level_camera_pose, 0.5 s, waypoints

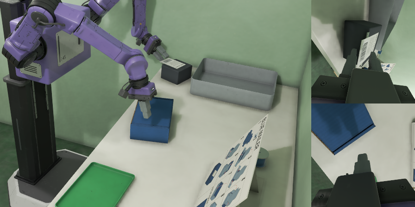R 19 763 1216, 26 97 -4, 86 -25 -46, 0. L 100 825 1873, 68 47 -57, 36 -88 -30, 30. Base. Camera 1670, 3 51 86, 100 -7 0
R505691554526597496586475454000 L525706718568547443536412470030 B500500500

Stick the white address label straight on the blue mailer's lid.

L525705718568547443536412470000
